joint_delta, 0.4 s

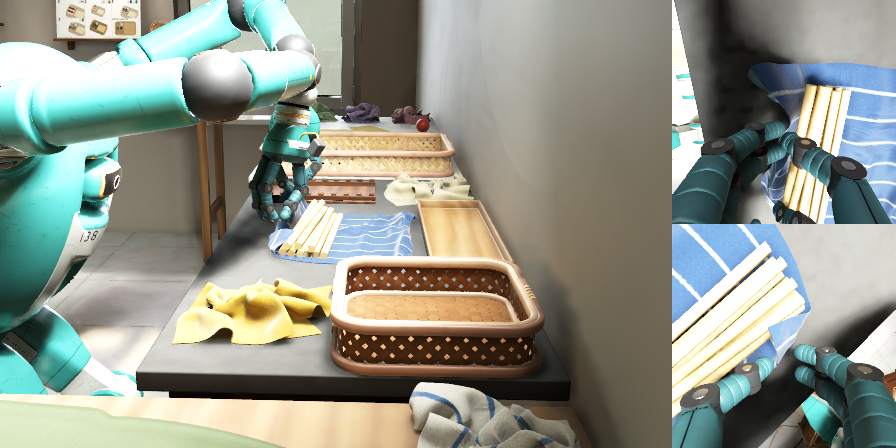R joints 126 42 -79 94 106 -100 -148, 459 -36 58, -15 -19 -97, -64 -73 24, 19, tips 0 -19 145, 12 18 147, -12 18 146. L joints 146 59 -105 108 -66 72 67, 478 92 73, 0 0 -100, 100 -7 0, 0, tips 0 6 146, 12 -7 147, -12 -5 147. Torso joints 332. Base. Camera 609 -1269 391, -4 96 -27, 100 4 0

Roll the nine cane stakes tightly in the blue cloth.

R483489492497486502478501t500500500i500500500m500500500 Lt500481490i500514494m500513494 B500500500
